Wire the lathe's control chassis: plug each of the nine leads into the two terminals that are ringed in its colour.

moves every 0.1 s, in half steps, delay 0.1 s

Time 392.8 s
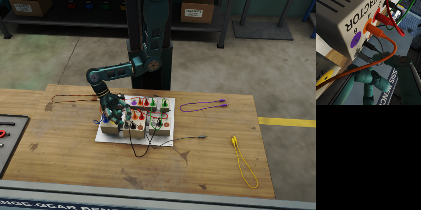C551 R462730412562530428516405474029t500530606i517510649m483510649e492690470

Ri497498502m503498502
Ri498499501
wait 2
R502498498
R504496496
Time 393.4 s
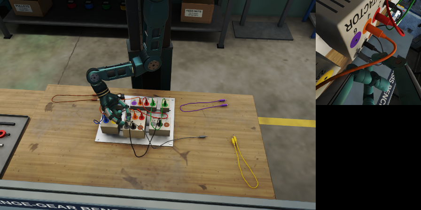C551 R462730412562530428516405474025t500529607i514508652m486508652e492690470

hold
hold
hold
Ri483490491m517490491
Ri482490489m518490489
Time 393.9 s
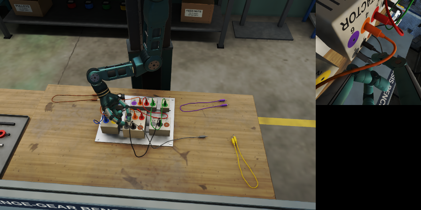C551 R463730412562530428516405474025t500530606i514508652m486508652e492690470

Ri483490488m517490488
Ri483490487m517490487
hold
hold
